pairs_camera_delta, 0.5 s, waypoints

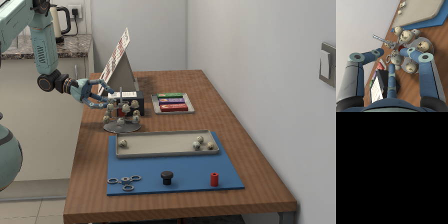R -221 -48 1935, 93 30 -21, -22 92 33, 42, tips 0 -29 147, 25 15 146, -25 14 147. Base. Camera 637, -1 -95 -30

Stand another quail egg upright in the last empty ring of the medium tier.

position x=-4 y=+23 z=-63 rotation rx=+1.0 ry=-27.4 rz=-17.7 grip=-1 thumb thumb_x=+0 thumb_y=+1 thumb_z=+0 index index_x=+0 index_y=+0 index_z=+0 middle middle_x=+0 middle_y=+0 middle_z=+0 | base forward=+0 left=+0 turn_left=+0.0
